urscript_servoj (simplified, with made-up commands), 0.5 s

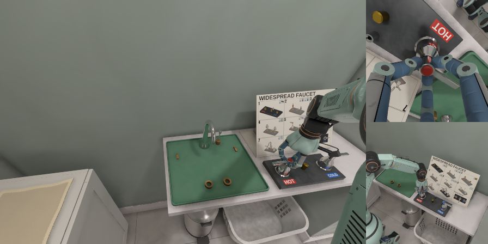R joints 38 16 101 7 55 -141, 363 -288 97, 0 0 -100, -15 99 0, 15, tips 0 -16 146, 14 8 147, -12 8 146. Torso joints 235. Base. Camera 59 197 604, 77 -12 -63, -16 -99 0
servoj([0.6659, 0.2804, 1.7677, 0.1215, 0.9635, -2.4531])
rq_move(227)
set_thumb([0.000, -0.016, 0.146])
set_index([0.014, 0.008, 0.147])
set_middle([-0.012, 0.008, 0.146])
set_torso([0.235])
set_base([0.000, 0.000, 0.0000])

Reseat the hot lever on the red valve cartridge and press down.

servoj([0.6658, 0.2816, 1.7674, 0.1218, 0.9625, -2.4530])
rq_move(211)
set_thumb([0.000, -0.023, 0.146])
set_index([0.019, 0.011, 0.147])
set_middle([-0.018, 0.011, 0.146])
